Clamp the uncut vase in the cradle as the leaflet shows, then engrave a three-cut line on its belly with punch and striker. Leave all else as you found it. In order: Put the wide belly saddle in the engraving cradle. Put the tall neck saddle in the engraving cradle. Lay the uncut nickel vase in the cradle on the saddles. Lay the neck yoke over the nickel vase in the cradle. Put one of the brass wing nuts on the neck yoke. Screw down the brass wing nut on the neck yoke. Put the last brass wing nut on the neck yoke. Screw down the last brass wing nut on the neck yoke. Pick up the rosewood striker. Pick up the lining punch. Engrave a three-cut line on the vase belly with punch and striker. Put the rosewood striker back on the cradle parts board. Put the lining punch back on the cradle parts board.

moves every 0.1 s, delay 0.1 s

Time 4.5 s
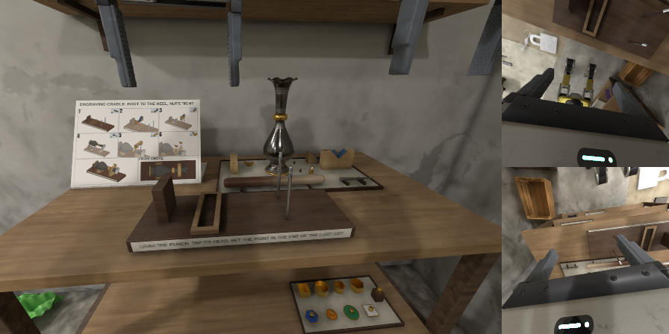C523 R558498318500600499402500481110e588477262 L479501315500600500598500519110e447475256

hold
R500498500 L500498500
R500493500e500493500 L500493500e500493500
R500487500e501486500 L500487500e500485500
R500480500e500480500 L500480500e500480500
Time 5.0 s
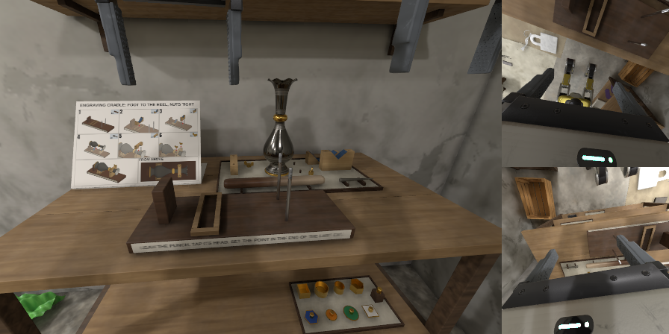C523 R558498318501600499402500481110e588477262 L479501315500600500598500519110e448476256

R500475500e498478500 L500475500e502480501
R500474500e497477501 L500474500e503480502
R500477500e499479500 L500477500e501480501
R500480500e500479500 L500480500e500479500
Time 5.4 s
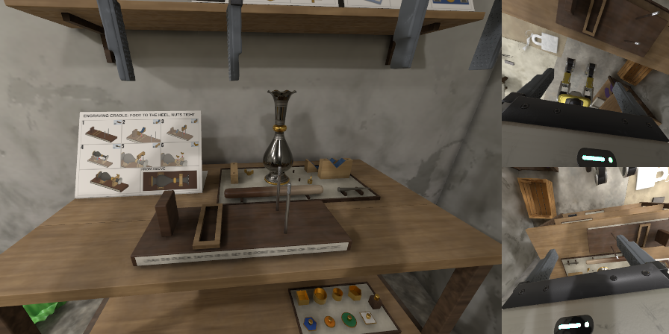C523 R558497318500600499402500481110e587478262 L479500315500600500598500519110e448477257

R500480500e501479500 L500480500e499479500
R500478500e500478500 L500478500e500479501
R500478500e500479500 L500478500e500479500
R500480500e501479500 L500480500e500479499
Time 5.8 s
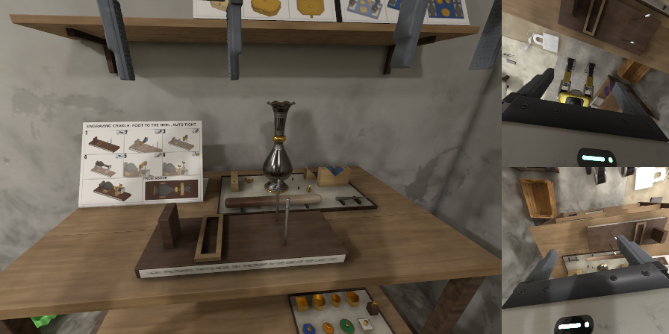C523 R557496318500600500402500481110e587477262 L479500315500600500598500519110e448476257

R500480500e501480500 L500480500e499479499
R500479500e500479500 L500479500e500479500
R500479500e500479500 L500479500e500479500
R500481500e501479499 L500481500e499479499
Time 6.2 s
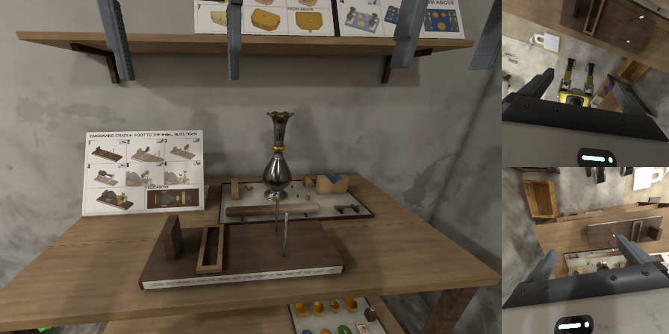C523 R557497318500600499402500481110e587478262 L479500315500600500598500519110e448477257

R500486500e504481499 L500486500e497478498
R500492500e504488499 L500492500e497485498
hold
hold
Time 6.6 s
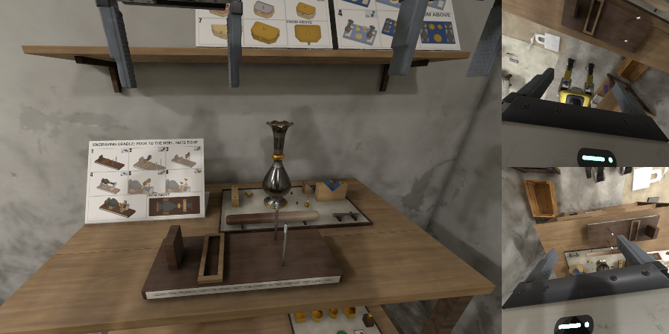C523 R557499318500600500402500481110e588478262 L479502315500600500598500519110e447476256

hold
hold
B501500500
B509500500
B523500500
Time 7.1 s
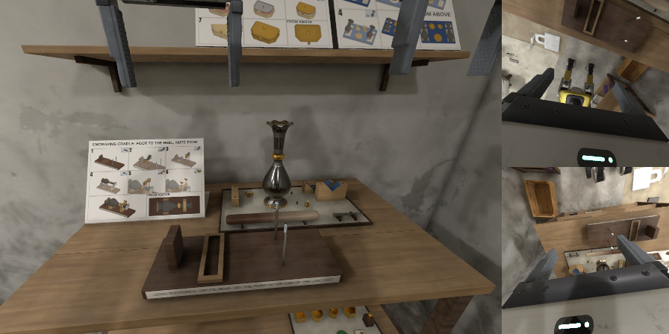C523 R558498318500600500402500481110e588477262 L479501315500600500598500519110e447475256

B538500500
B549500500
B555500501
B554500501
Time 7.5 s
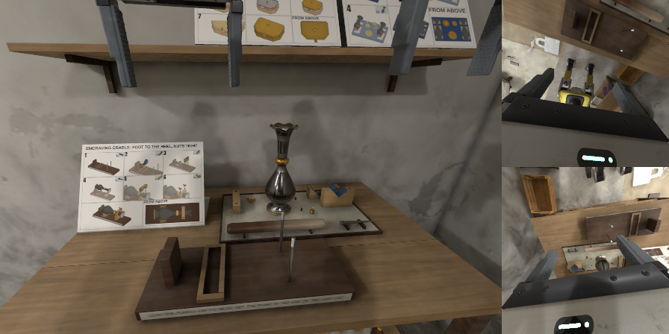C523 R557498318500600500402500481110e588477262 L479501315500600500598500519110e447475256

B546500500
B533500500
B517500500
B504500502
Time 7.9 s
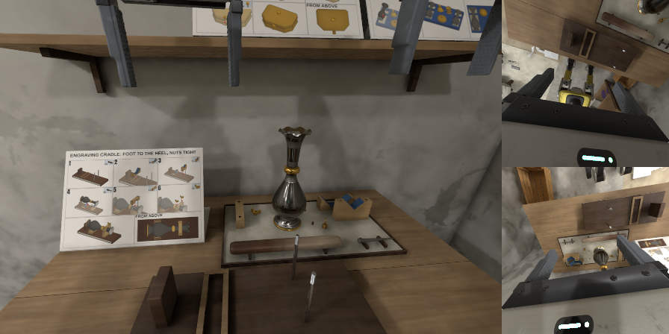C523 R558499318501600499402500481110e588477261 L479502315500600500598500519110e448475256

B498500507
B498500514
B500500522
B501500529
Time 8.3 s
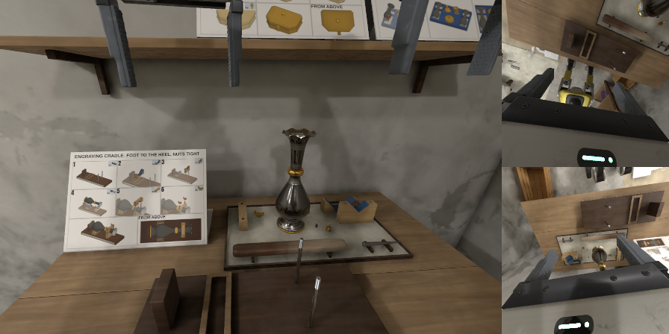C523 R557498318500600500402500481110e588477262 L479501315500600500598500519110e447476257

L499500500 B501500536
R499500500 B500500543
B500500549
L499500500 B500500554
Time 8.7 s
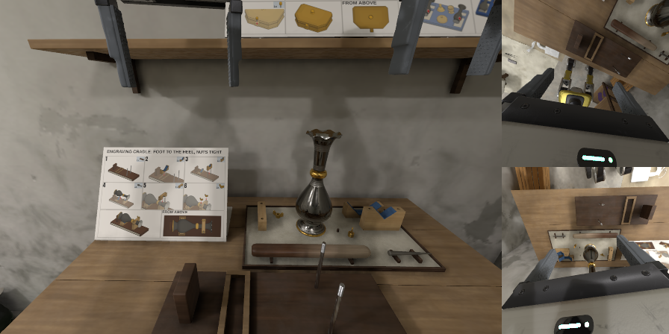C523 R557498318500600499402500481110e588477262 L479501315500600500598500519110e447475256

B500500560
B500500565
B500500569
B500500573
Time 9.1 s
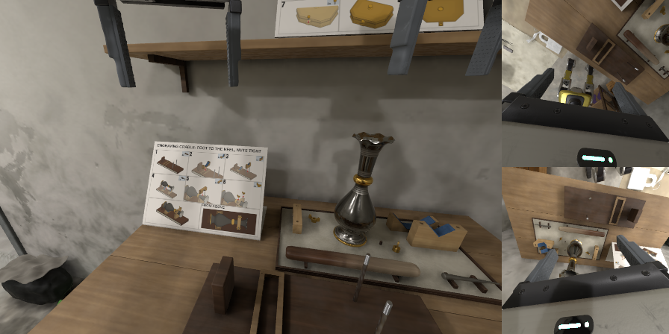C523 R557498318501600499402500481110e588477262 L478501315500600500598500519110e447475256

B500500577
R499500500 B500500580
L499500500 B500500582
B500500584
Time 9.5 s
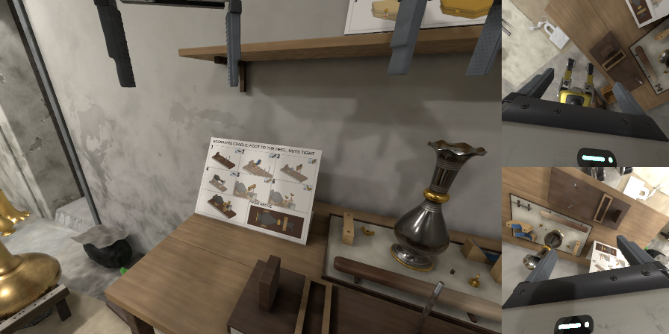C523 R557498318501600499402500481110e588477262 L478501315500600500598500519110e447475256

B500500585
B500500585
B500500584
B500500583
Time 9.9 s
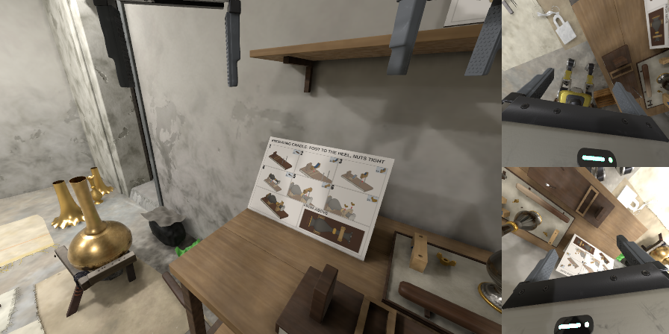C523 R557498318501600499402500481110e587477262 L478502315500600500598500519110e447475256

B500500582
B500500580
B500500577
B500500573
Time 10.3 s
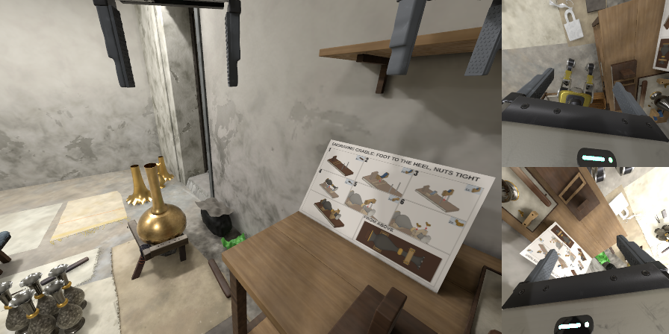C523 R557498318501600499402500481110e587477262 L478502315500600500598500519110e447475256

B500500570
B500500565
B500500560
R501499500 B500500555
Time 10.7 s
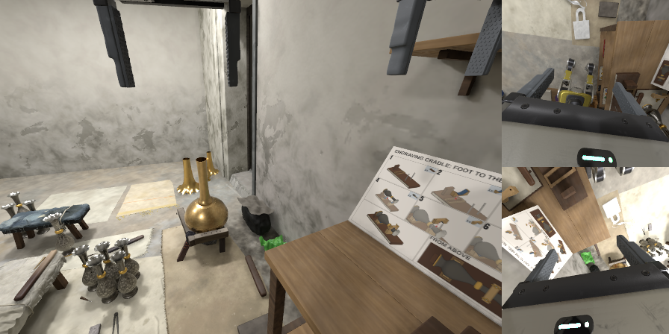C523 R557498318501600499402501481110e588477262 L478502315500600500598500519110e447475256

L501500500 B500500549
B500500542
B500500536
B500500529
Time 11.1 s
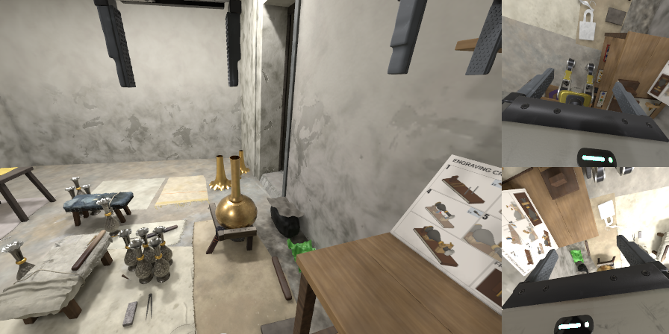C523 R557498318501600499402501481110e588477262 L478502315500600500598500519110e447475256

B500500522
R501500499 L501500500 B500500515
B500500508
B495500502
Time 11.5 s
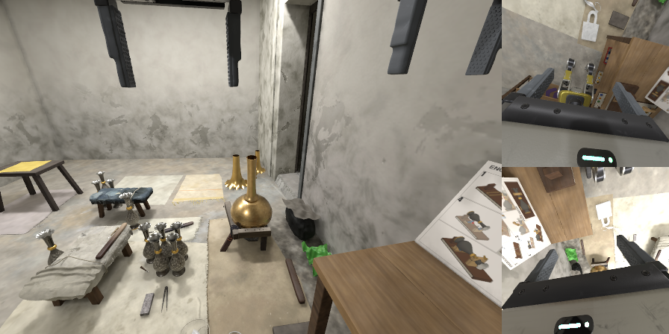C523 R557498318501600499402501481110e588477262 L478502315500600500598500519110e447475256

B483500499
L501499498 B468500499
R501499496 B454500500
B446500500
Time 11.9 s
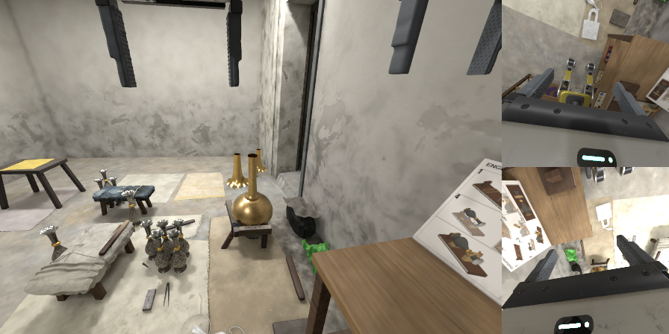C523 R557498318501600499402500481110e588477261 L479502315500600500598500519110e447475256

B443500499
B447500499
B456500500
B470500500
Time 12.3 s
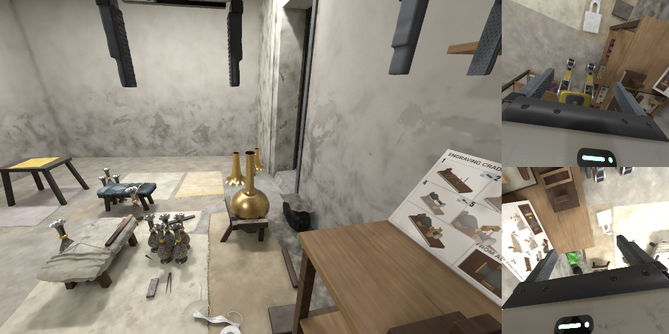C523 R557498318500600500402500481110e588477262 L479501315500600500598500519110e447476257

L499501503 B486500500
B498500495
B502500486
B502500473
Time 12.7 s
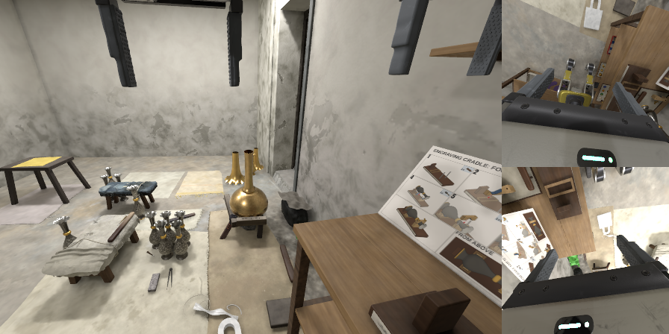C523 R557498318500600500402500481110e588477262 L479501315500600501598500519110e447476257

R502499498 B500500462
B499500451
L501500500 B499500442
B500500434
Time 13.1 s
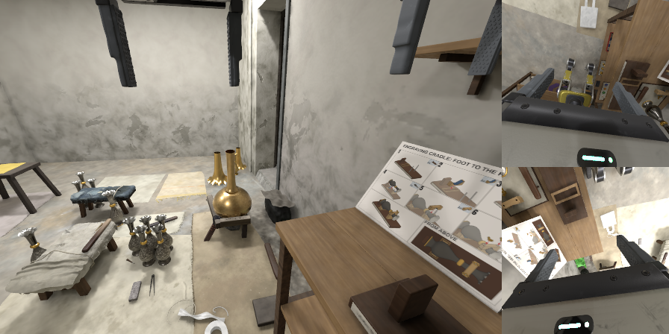C523 R558498318501600499402500481110e588477262 L479501315500600500598500519110e447476256

L501500500 B500500429
B500500425
R501500499 L501500500 B500500422
B500500422
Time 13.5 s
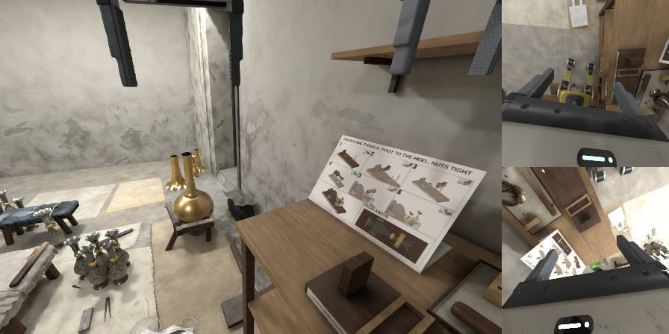C523 R558498318500600499402500481110e588477262 L479501315500600500598500519110e448476256

B500500424
B500500427
R499500500 B500500433
B500500441
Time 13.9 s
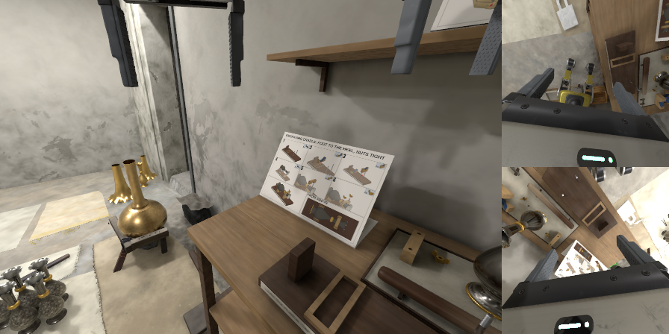C523 R558498317500600500402500481110e588478262 L479501315500600500598500519110e448476257

L499500500 B500500449
B500500459
R499500500 B500500470
R499500501 L499500500 B500500483
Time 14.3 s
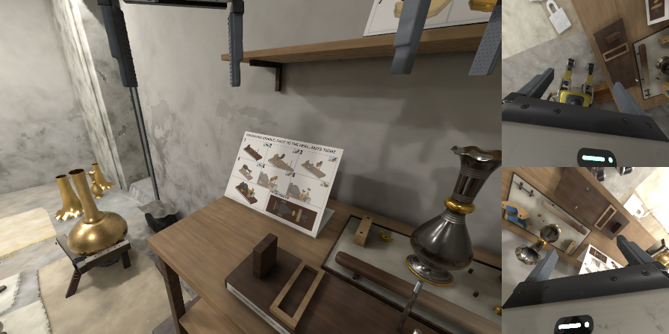C523 R558498318500600500402500481110e588478261 L479501315500600500598500519110e448476257

R498500501 L498500500
hold
hold
hold
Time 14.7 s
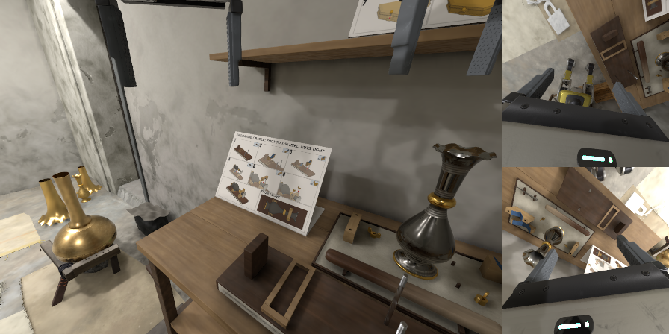C523 R557498318500600499402500481110e588477262 L479501315500600500598500519110e447476257

hold
hold
R503500499500502500500
R507500497500504501500
R512500496501506501500
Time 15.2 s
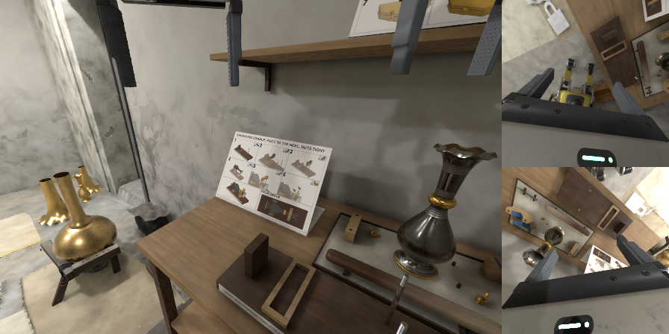C523 R558498318501600499402500482110e588477262 L479501315500600500598500519110e447476256

R516501494501509502500
R520502492501512502500e512503486
R523503490500513503500e514504483
R526504489500515504500e517506482
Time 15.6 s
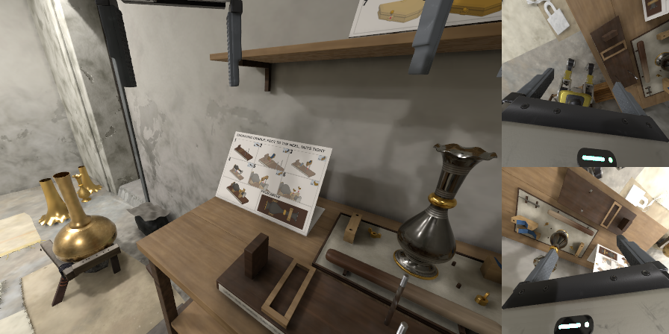C523 R564499315498600501400498495110e593479257 L479501315500600500598500519110e447476256

R528507487500517505500e520510481
R529510486499518505500e521513480
R529513484498519506500e522516480
R529517484497520508500e523519479
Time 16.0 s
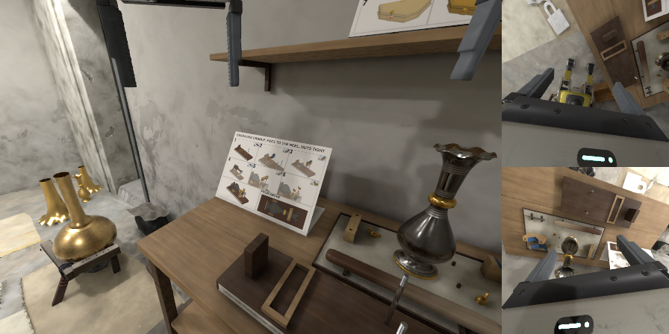C523 R576502310491600502402491520110e601483249 L479501315500600500598500519110e447476257

R527521484496520509500e524522480
R523525484495519509500e524526482
R518529484493518510500e523529484
R513532485492518511500e522532487
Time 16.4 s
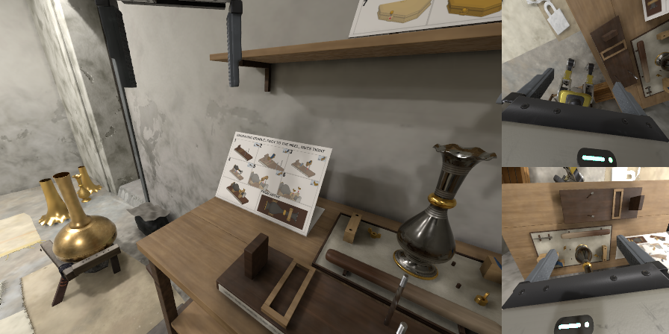C523 R588511303479598501414481548110e611493241 L479502315500600500598500519110e447476257

R507534488491516511500e521535491
R500535490490514511500e519536496
R493535492489512510500e517537500
R486534493488509509500e515538505
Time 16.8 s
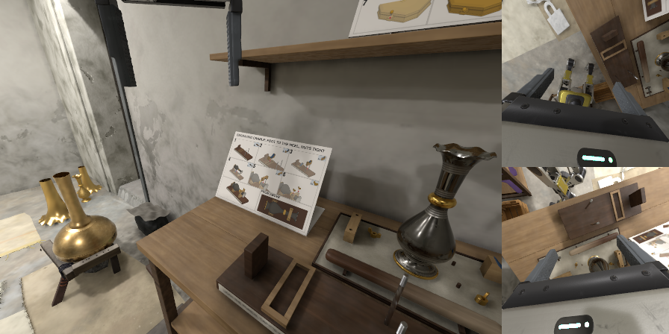C523 R591525297462593496433476570110e621508236 L479501315500600500598500519110e447476257

R480533494487507508500e512537511
R475530495487504507500e509535515
R470526494487502505500e506532520
R466523493488501502500e503528524
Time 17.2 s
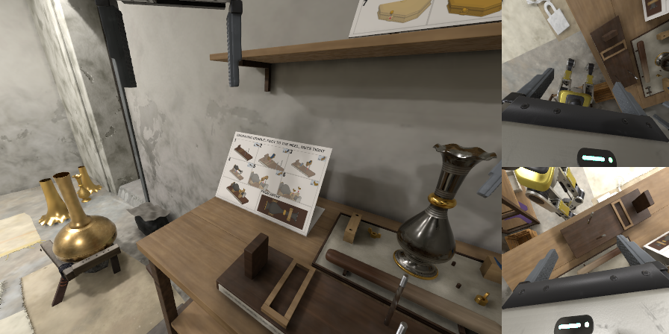C523 R583540294450585484444482581110e626524240 L479501315500600500598500519110e447476257

R464519493488499500500e501525527
R464516491489498498500e499519529
R466513489490497495500e496515530
R467511487492496493500e494511530
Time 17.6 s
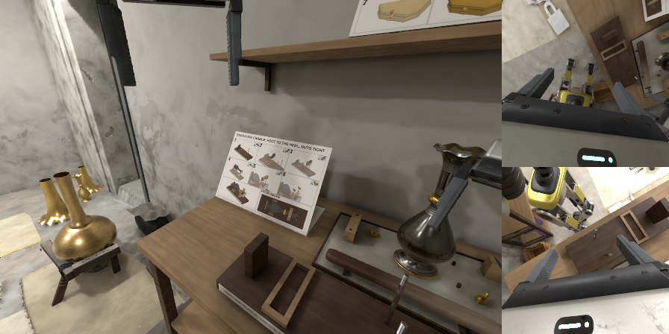C523 R568548291450581469443496582110e627534251 L479501315500600500598500519110e447476256

R470510486493496492500e492506530 Le499499500
R473508485495496490500e490501528
R477507484496497488500e490496527 Le499500500
R481508484497497488500e489493523
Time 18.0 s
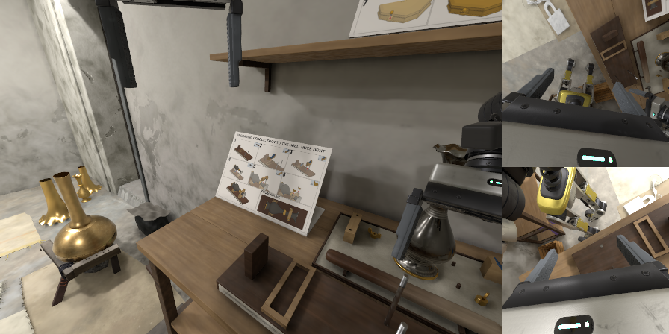C523 R555553285463583458439512578110e623538264 L479502315500600500598500519110e447476256

R485507485498498488500e490492521
R488506485499498488500e490490519
R492505486501498488500e490487516
R495505488501499488500e492487513
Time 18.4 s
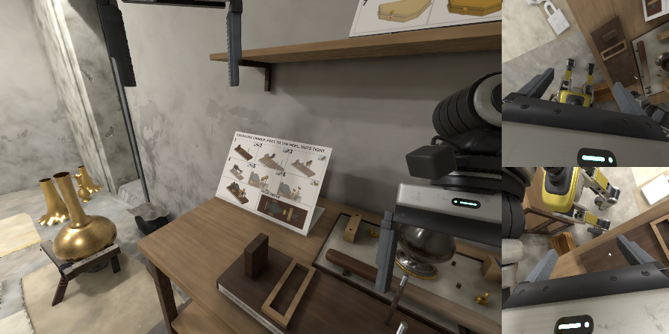C523 R548556278480587454440526576110e619534274 L479501315500600500598500519110e447476257

R497505490501500489500e491488512
R498505491502500491500e492489509
R499504492502500492500e494491507
R500503494501500493500e495490505
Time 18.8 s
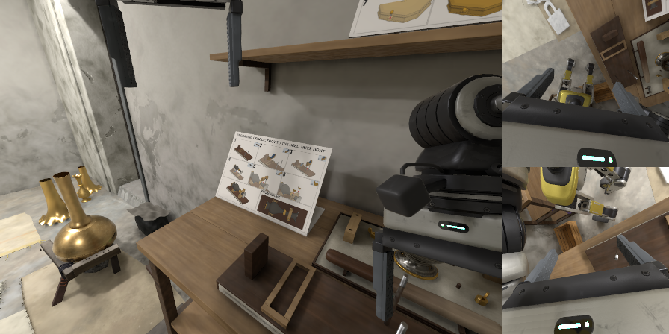C523 R546558274496590456444534576110e615529279 L479502315500600500598500519110e447476257

R500502496501500495500
R500501498501500497500
hold
hold
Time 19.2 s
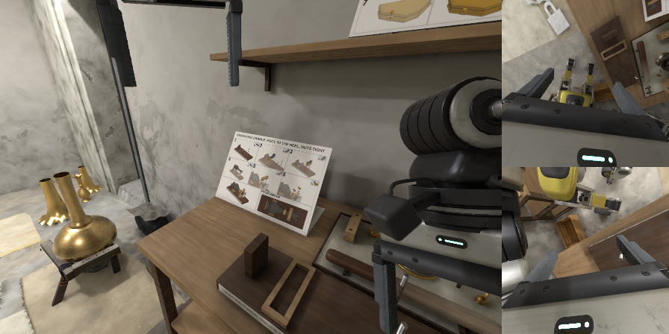C523 R546559272503591458447537576110e613525281 L479501315500600500598500519110e447476257

R512504504501508500500 L490506498
R524509508501518501500 L479512494e470495492
R535513512502529501500 L468518490e452498491
R542516516503537501460 L460523488e443504491
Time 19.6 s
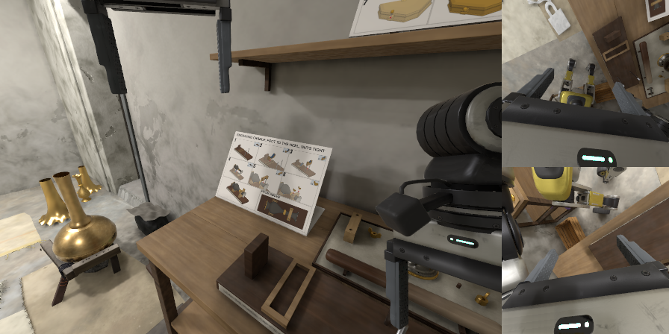C523 R551561273497591459457536583110e618529274 L474504314500600500598500519110e441474255

R544516518504542500460 L454527487
R543516518504543500460 L452528487e446511486
R541515518504543499471 L451528486e448516486
R539514518504543498500 L451529486e453518483
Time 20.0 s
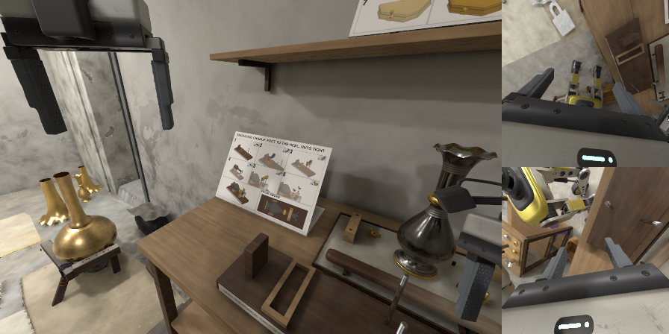C523 R569567281475593472511532594070e627542246 L456515308500600500598500519110e417477249

R538513518504544497500e497508456 L451529487e454523484
R538513517503544497500 L452528487e456527484
R538513516503543497500 L451529487e461527481
R538512517503543497500 L452529486
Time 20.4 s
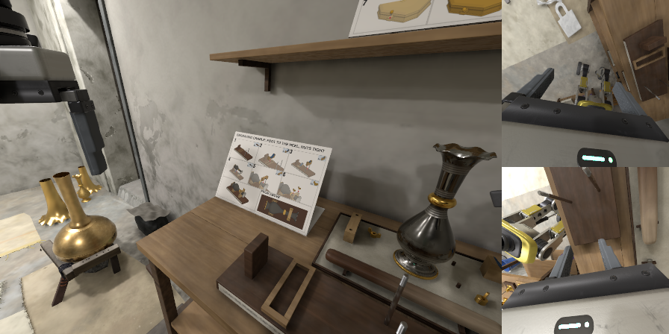C523 R586573288467594496567526569048e626547226 L435528303501600501598499519110e397487242

R538512516502544496500 L455527487e467532482
R539512516501544496500 L459524488
R538512517500543496500e498498492 L468519491
R538511519500543496500e500498499 L479513494
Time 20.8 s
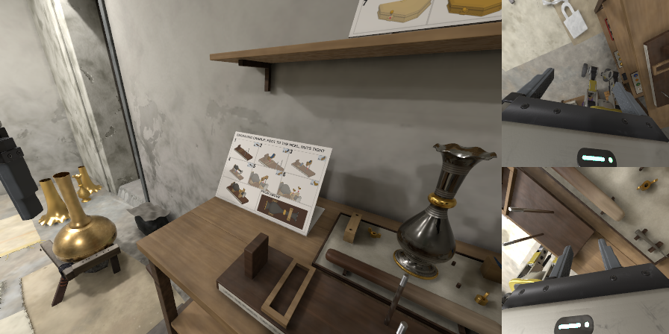C523 R602579294477596517597521515048e624547217 L415539297501600500598499519110e383500234

R537510520500543496500e502494506 L489506498
R536509521499543496500e504492512
R535509522498543496500e506493520
R534509524498543496500e507491527
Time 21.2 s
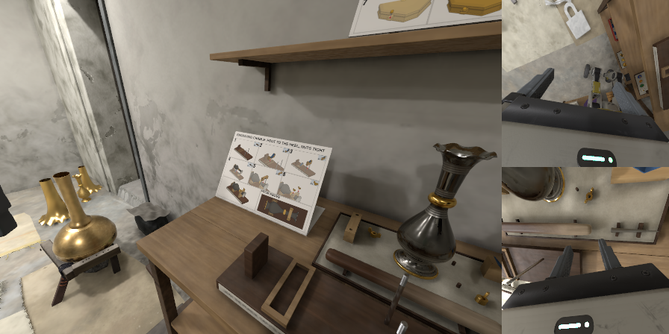C523 R618583302496597525587515453048e625545219 L409543295500600500598500519110e380504231

R533509526497544497500e507492534
R532508528497544498500e506492541
R531507530497543499500e503493546
R530507532496543499500
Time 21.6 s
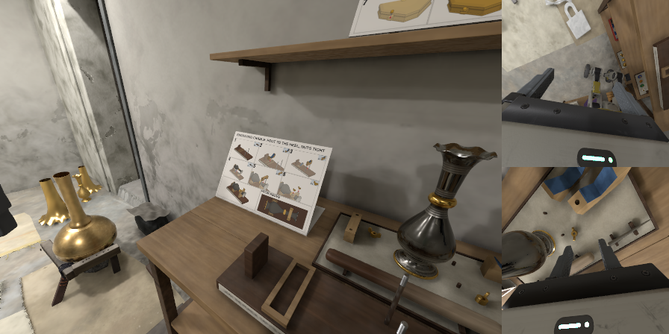C523 R633587313515598517541509409048e627541233 L409543295500600500598500519110e380504231

R529506536496543499500
R528507537496542500500
R524506533497535500500
R519506527498527500500
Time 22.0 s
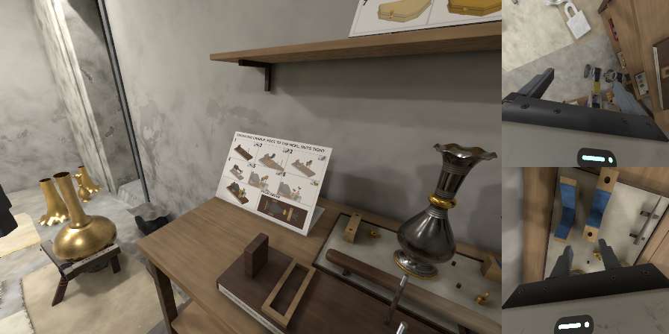C523 R646590327520598499479503402048e626539257 L409543295500600500598500519110e380504231

R517505525499522500500 L500500499
R514510520499518501500
R509517513499513501500
R505517507500507500500
